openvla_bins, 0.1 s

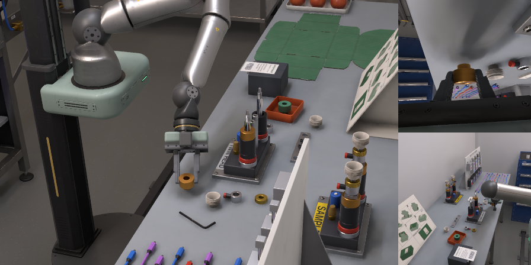R -32 119 1706, 1 97 -24, 100 -2 -5, 37. Base. Camera 999, -4 -86 -50

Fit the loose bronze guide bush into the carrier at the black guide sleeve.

128 129 129 122 126 127 62 128 128 128
